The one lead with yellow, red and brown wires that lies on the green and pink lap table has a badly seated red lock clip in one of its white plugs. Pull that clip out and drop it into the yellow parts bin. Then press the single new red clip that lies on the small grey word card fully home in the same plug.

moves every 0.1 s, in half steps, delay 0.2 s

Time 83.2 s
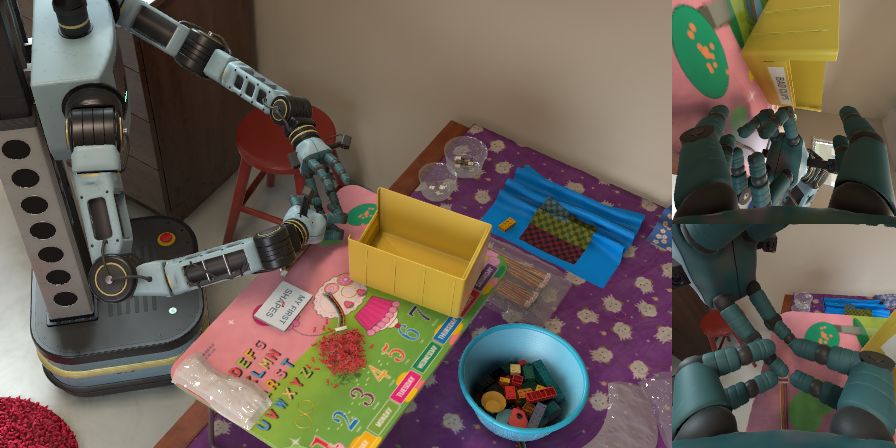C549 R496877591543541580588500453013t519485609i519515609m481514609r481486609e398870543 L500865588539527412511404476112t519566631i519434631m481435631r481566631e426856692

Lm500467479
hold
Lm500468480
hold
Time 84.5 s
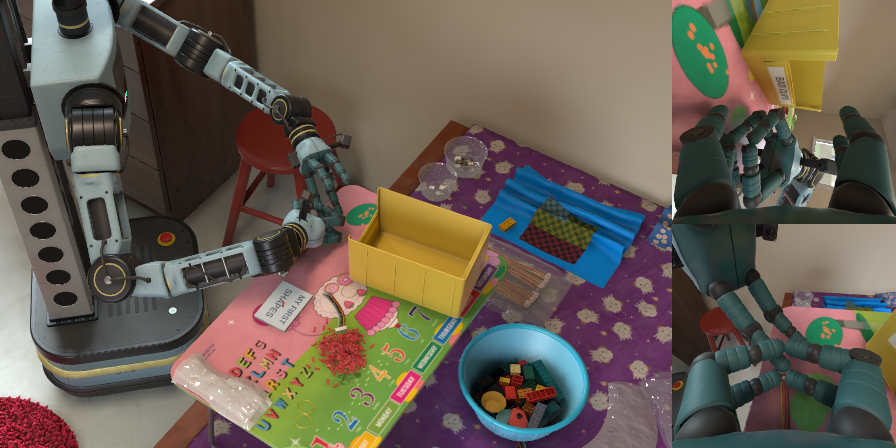C549 R496879591543541580588500453000t519494610i519507610m481509610r481490611e397871544 L500865588539527412511404476112t519566631i519434631m481435632r481566631e426856692

Rt500500498m500497497r500503496 Lm500468477
hold
Lm500467476
hold
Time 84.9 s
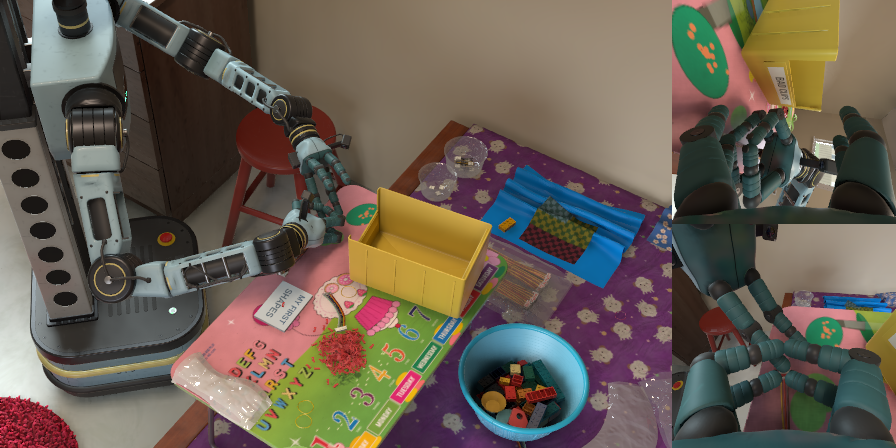C549 R496879591543541580588500453000t519494608i519507608m481509609r481490610e397871544 L500865588539527412511404476112t519566631i519434631m481435632r481566631e426856692

hold
hold
hold
hold
hold
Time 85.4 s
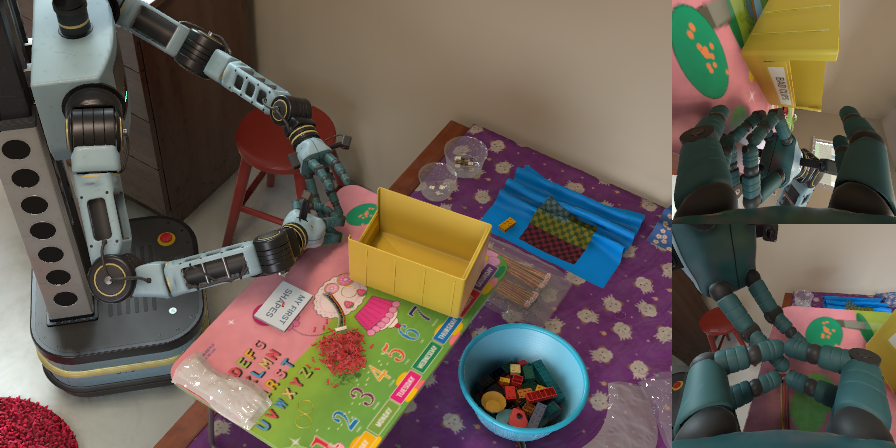C549 R496879591543541580588500453000t519493608i519507608m481508609r481490609e397871544 L500865588539526412511404476112t519566631i519434631m481435630r481566631e426856692

Lm500467478
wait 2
Lm500467479
Lm500468479
Lm500469480
hold
Lm500469480
hold
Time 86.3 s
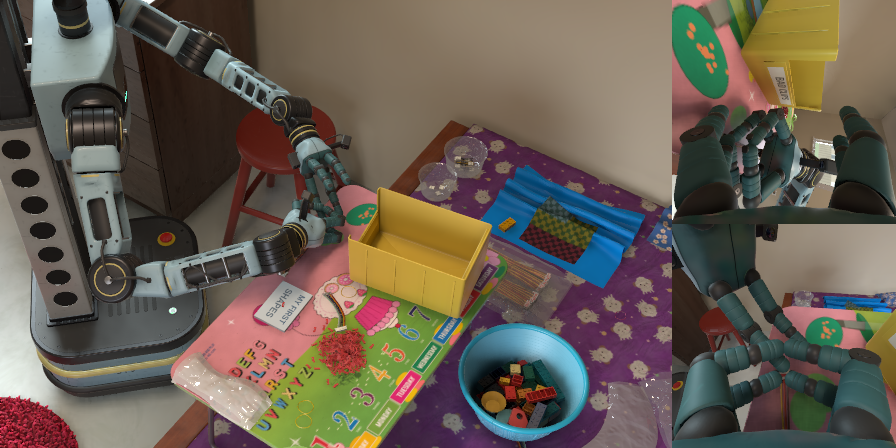C549 R496879591543541580588500453000t519493608i519507608m481508609r481490609e397871544 L500865588539527412511404476112t519566631i519434631m481435631r481566631e426856692

hold
Lm500469480
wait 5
Lm500468478
hold
